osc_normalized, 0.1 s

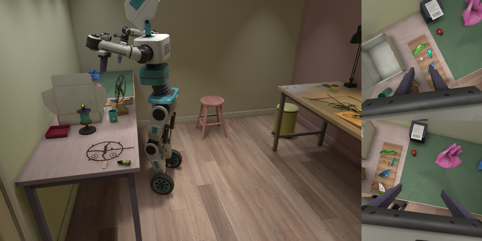R 431 -247 1072, 31 14 -94, 41 -91 0, 128. L 424 94 1062, 24 1 -97, 4 -100 0, 47. Base. Camera -531 1921 1579, 17 -88 -43, -98 -18 -2

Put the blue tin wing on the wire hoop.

[0.000, 0.000, 0.000, 0.000, 0.000, 0.000, -1.00, -0.028, -0.048, -0.167, -0.011, 0.076, -0.041, 0.26, 0.000, 0.000, 0.000]
